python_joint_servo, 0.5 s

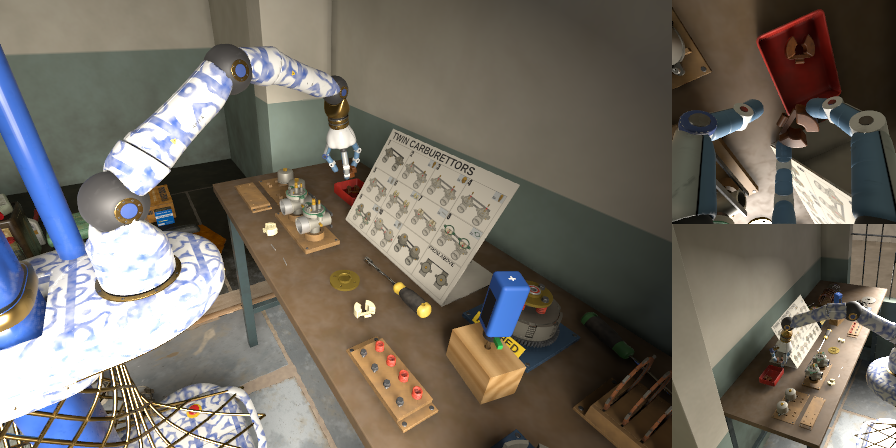R joints -21 49 -6 62 6 57 68, 675 203 964, 20 7 -98, 60 -80 7, 49, tips 0 -32 147, 29 17 147, -29 16 147. Torso joints 536. Base. Camera 110 -699 1410, 44 73 -52, 86 -50 2
arm.servo_j([-0.374, 0.855, -0.111, 1.083, 0.108, 0.990, 1.179])
arm.gripper.move(0.049)
arm.move_thumb(0.000, -0.032, 0.147)
arm.move_index(0.029, 0.017, 0.147)
arm.move_middle(-0.029, 0.016, 0.147)
torso.move(0.536)
base.move(0.000, 0.000, 0.000)

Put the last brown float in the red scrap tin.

arm.servo_j([-0.360, 1.066, -0.138, 0.798, 0.155, 1.004, 1.338])
arm.gripper.move(0.034)
arm.move_thumb(0.000, -0.031, 0.147)
arm.move_index(0.023, 0.015, 0.146)
arm.move_middle(-0.022, 0.014, 0.145)
